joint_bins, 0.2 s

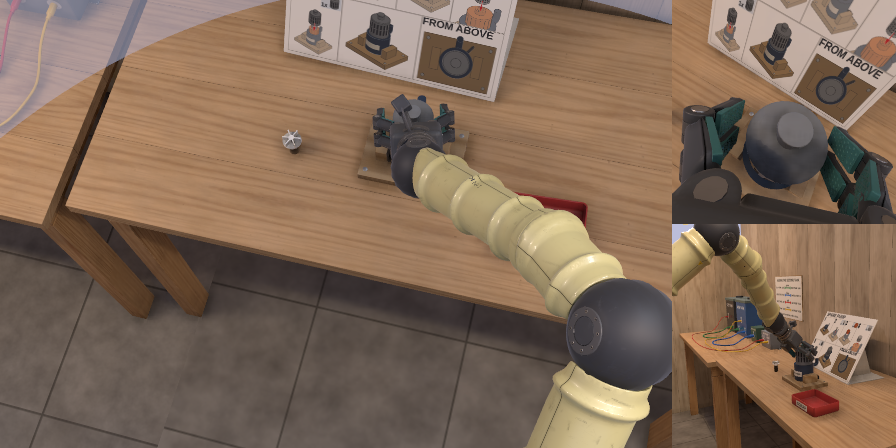R joints 132 -1 46 101 -112 -24 -88, 791 247 128, 60 40 -69, 55 -84 0, 94. Torso joints 496. Camera 148 -124 1507, 28 26 -92, 52 -85 -8

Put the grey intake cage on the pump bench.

128 128 128 128 128 128 128 214 128
